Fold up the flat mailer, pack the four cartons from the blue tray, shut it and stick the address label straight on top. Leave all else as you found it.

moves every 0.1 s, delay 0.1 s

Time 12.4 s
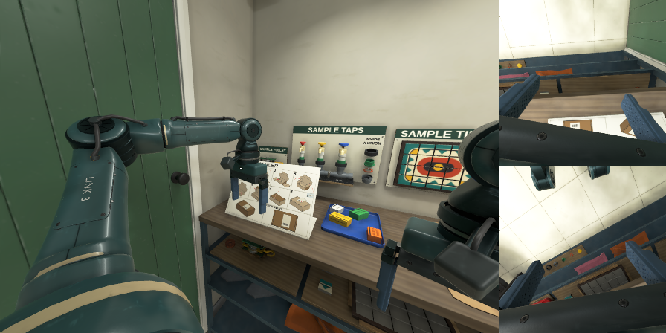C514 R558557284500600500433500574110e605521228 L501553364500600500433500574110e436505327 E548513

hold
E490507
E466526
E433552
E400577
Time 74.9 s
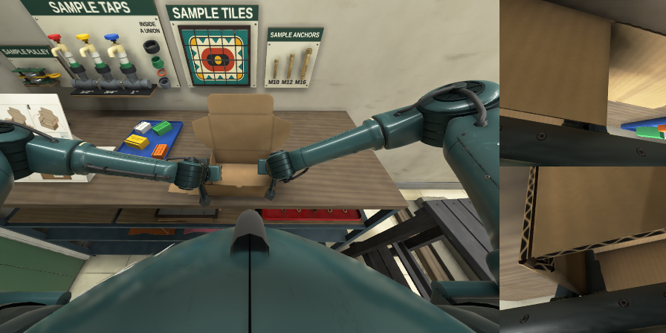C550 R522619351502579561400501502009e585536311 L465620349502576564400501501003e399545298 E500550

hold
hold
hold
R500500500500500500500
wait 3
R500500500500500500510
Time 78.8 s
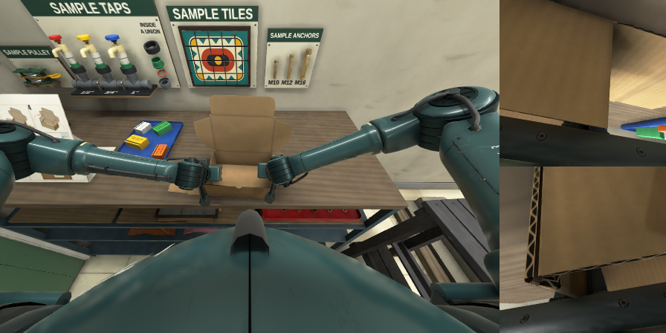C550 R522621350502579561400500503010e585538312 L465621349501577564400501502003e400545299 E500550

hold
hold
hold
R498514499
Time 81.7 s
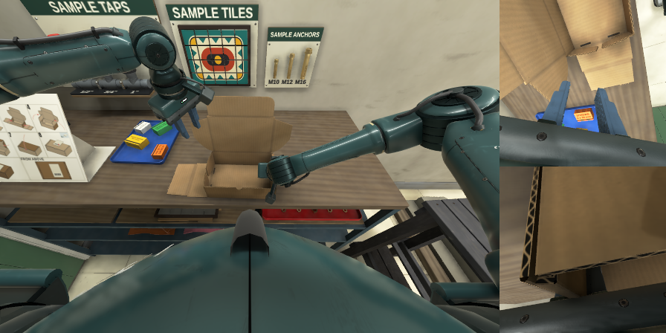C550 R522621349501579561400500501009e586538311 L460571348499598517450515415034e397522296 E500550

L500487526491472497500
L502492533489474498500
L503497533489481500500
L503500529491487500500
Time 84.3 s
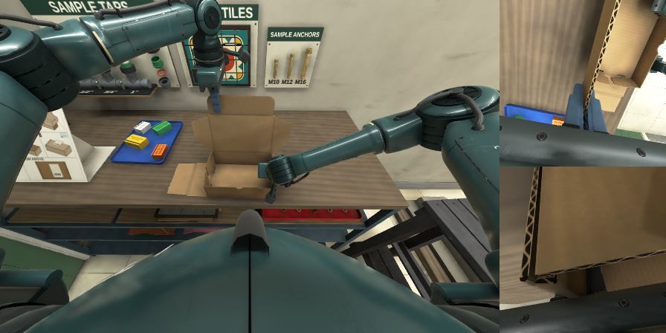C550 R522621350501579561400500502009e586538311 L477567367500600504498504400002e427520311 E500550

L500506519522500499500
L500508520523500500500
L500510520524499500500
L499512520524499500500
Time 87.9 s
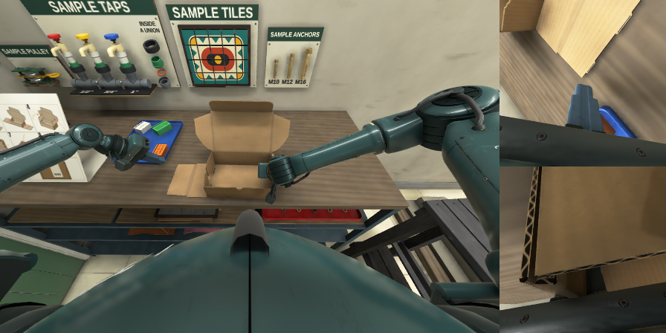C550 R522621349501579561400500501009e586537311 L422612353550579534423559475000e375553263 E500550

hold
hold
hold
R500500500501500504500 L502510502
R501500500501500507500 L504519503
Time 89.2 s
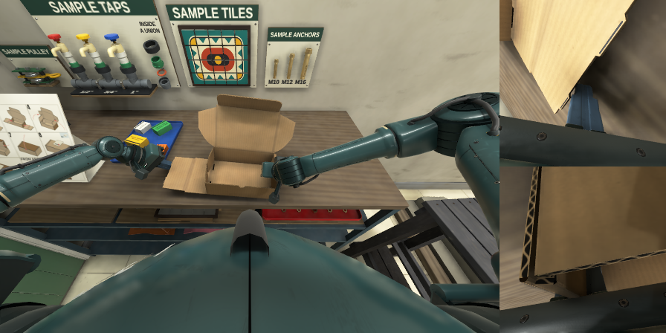C550 R523621349492579561401489501009e592539308 L431621354552578534424560477000e378558267 E500550

R498500500500499493500 L519473499503505498500
R498500500500499493500 L520471500503506499514
R499500500500500495500 L520474501503505499500
L518477501503503499526
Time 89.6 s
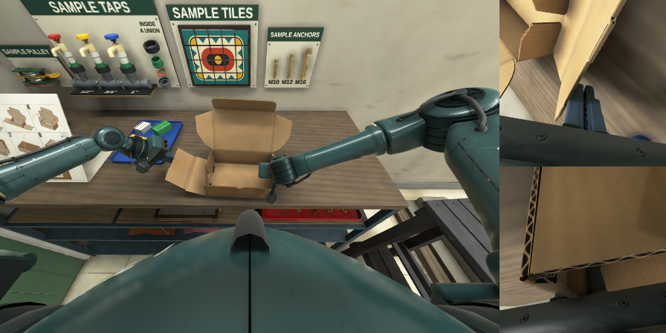C550 R522621349500579561400498501009e587538310 L439610354556576534423563486006e378556268 E500550

R500500500 L519480500503503499500
L522482500503504499522
R500500500500499499500 L525487500504505500500
L527489500504505500520
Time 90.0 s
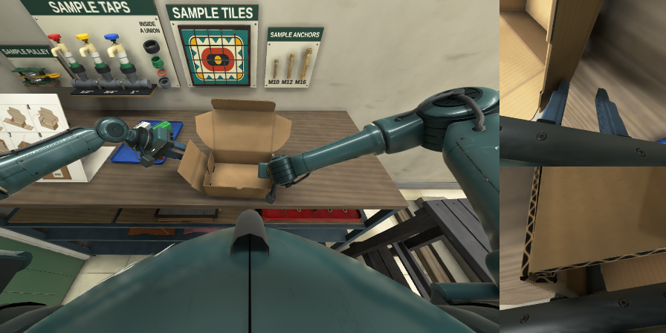C550 R522621350500579561400499502009e586538311 L448602354558574534423564492040e379555270 E500550

L528494499504505499500e506501510
L528500498503504499517
L527507498
L526513499
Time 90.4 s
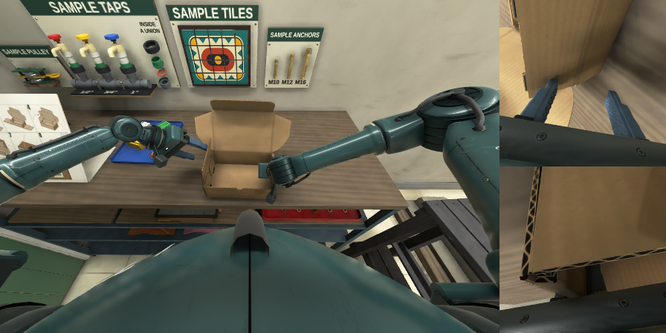C550 R522621349500579561400499501009e586538311 L459601354561572534423564501067e381556274 E500550

L526519499
L525522499500501501495
L518517499500501507500
L508512499500500515494
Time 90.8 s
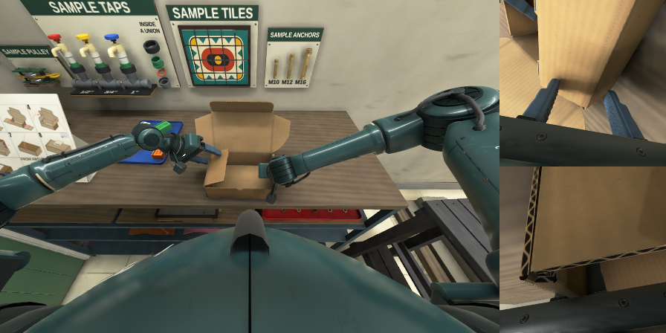C550 R523621349501579561400500501009e586538311 L469608354560573534423563501061e386561279 E500550

L502507499501500519500
L500507499501500519493
L499507500500500519500e514493519
L499507500500500519494
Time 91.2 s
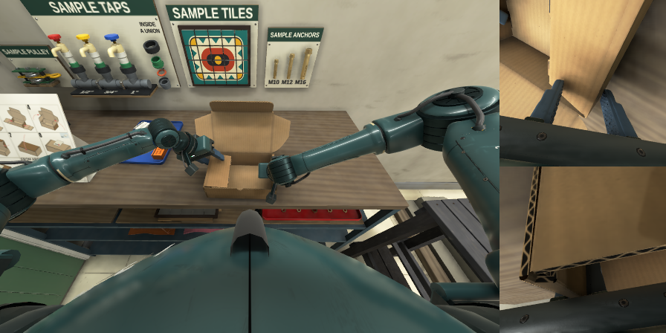C550 R523621349501579561400500501009e586538311 L470611354539585535409541501050e391560286 E500550

L499507500500500519500
L498507500500500519490
L496509500500500519500
R498499501 L497512499501500518495
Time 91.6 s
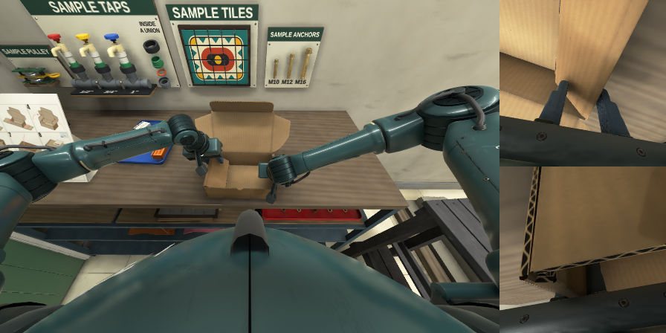C550 R523621349501580560400500501009e586537311 L469613354514593535401514501038e398557294 E500550

L496515498505499512500
L497517495510500504500
L498518493513500500500
L498516493513500499486
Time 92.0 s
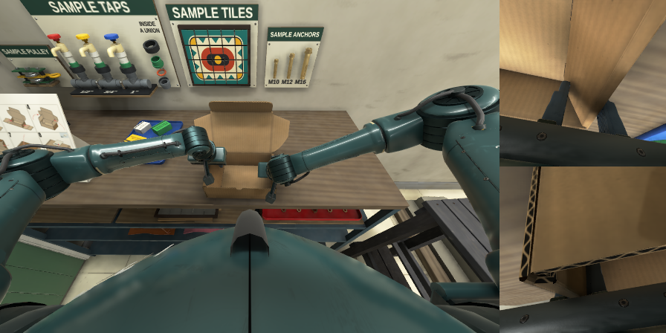C550 R522621349500580560400500501009e586537311 L468617353501589545400500501035e402559296 E500550

L496510493512500500500e491506490
L496504492509501499490
L494502493506501500490
L493500494504500500490
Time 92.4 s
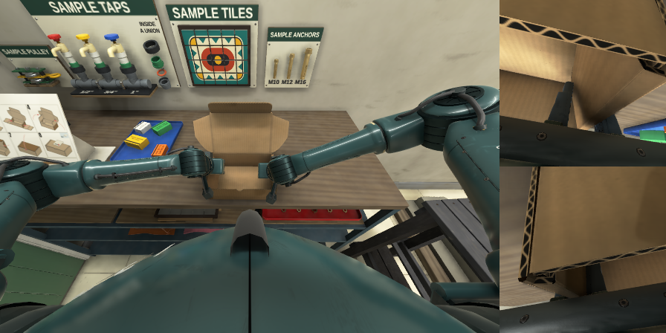C550 R522621349499580560400500499009e586537311 L467619351502580560400501501026e398562292 E500550

L494499496502500501500
L496499498
L497500498500501502490
hold
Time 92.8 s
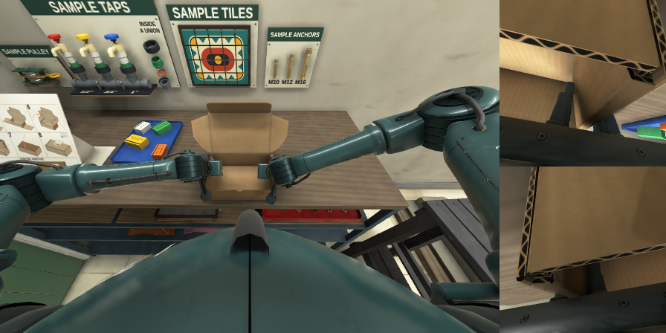C550 R521621349498579561400499498009e586538311 L466618351502578562400502501023e396562290 E500550

hold
hold
hold
L497500499
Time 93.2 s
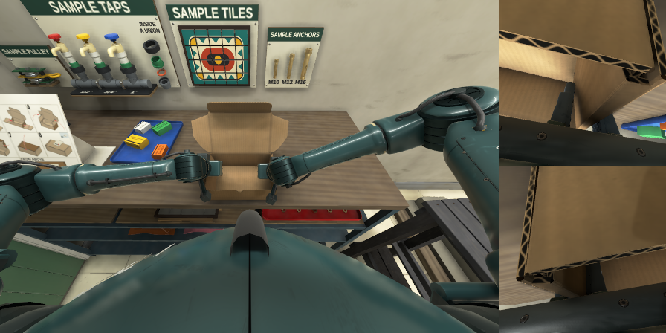C550 R521621349498579561400499498009e586538311 L466618350502578562400502501022e396562290 E500550

L497498499
L497496499499501502490
L498496498
L498497498
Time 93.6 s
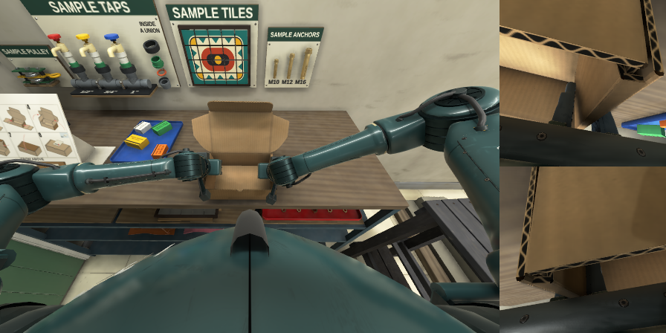C550 R521620349497579561400498498009e587538311 L466617351502578562400502501020e396561290 E500550

L499499498499500502490
L499500499499500502491
L500500499500501501492
L500500498500501501492
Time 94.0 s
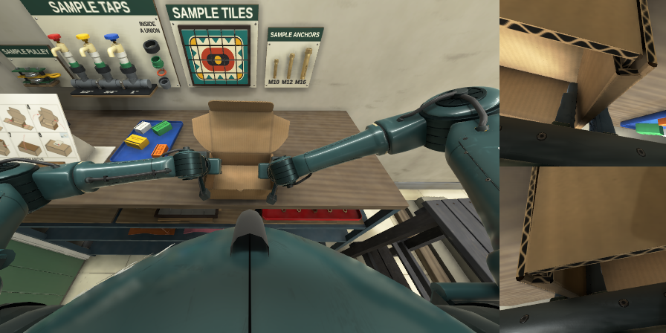C550 R522620349497579562400498498009e587538310 L465616351501579562400501500016e396561290 E500550

L500500498500501501492
L500500498499501501493
L500500498499501500494
L501500498500501500494
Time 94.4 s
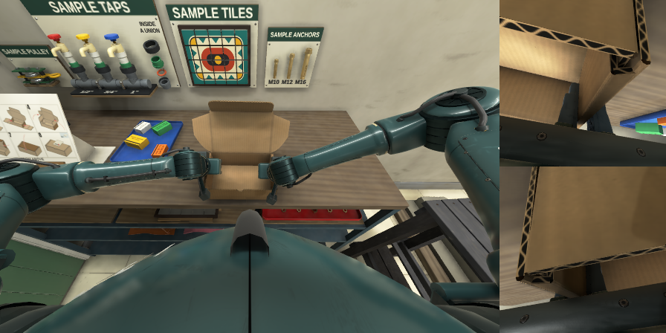C550 R522620349498579561400498498009e587538310 L465616351500579562400500500011e396561290 E500550

hold
hold
hold
L500500500500500500500
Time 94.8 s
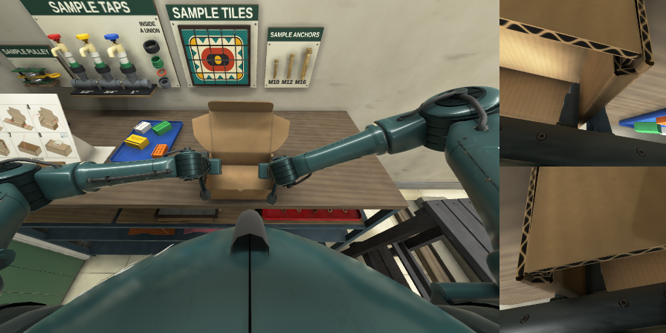C550 R522620349498579562400499498009e587538310 L465616351499578562400499499010e396561291 E500550

hold
hold
hold
L500499499500501499510
L500499499500501499503
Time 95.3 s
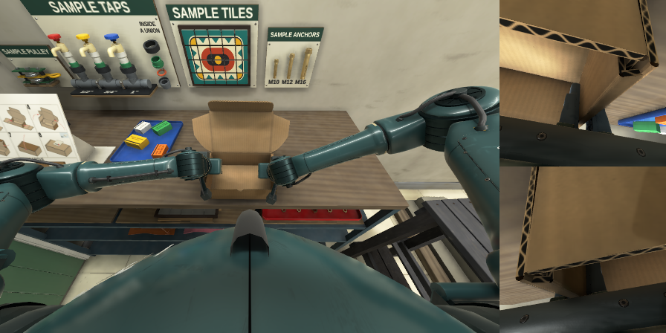C550 R522620349498579562400499499009e587538311 L465616351498578562400499498009e397561291 E500550

L500500499
L499501496499501499500
L500500490499502499500
L501499491
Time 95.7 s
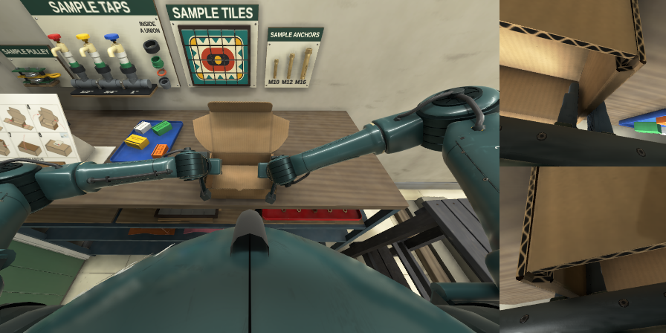C550 R522621349500579561400500501009e586538311 L465616350499578562400500499012e396561290 E500550

L501500496500501500500
hold
L500500500500501500497
hold
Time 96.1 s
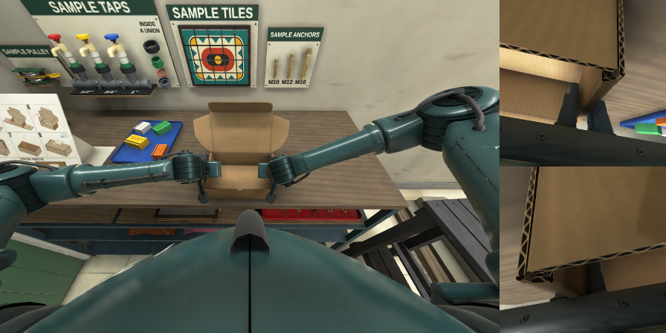C550 R522621349500579561400500501009e586538311 L465616348501579562400500501013e395561289 E500550

L500500500500500500497
hold
hold
L501505499
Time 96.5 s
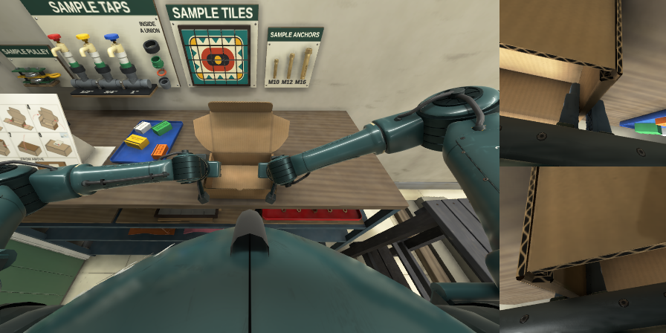C550 R522621349500579561400500501009e586538311 L465616348501579562400500501010e395561289 E500550

L501512499
L500516499
L500517499
L500513499
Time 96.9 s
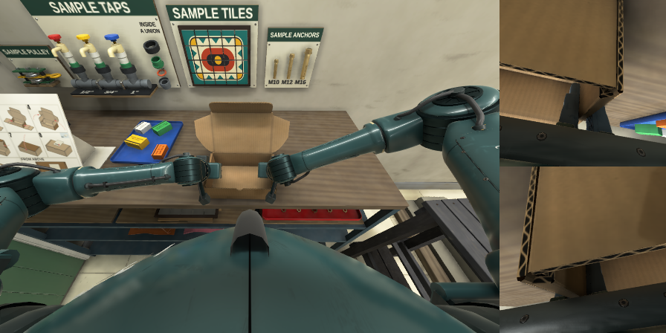C550 R522621349501580560400500501009e586537311 L465618348501578563400500501010e395563289 E500550

hold
L500506499
hold
L500500500500500500500
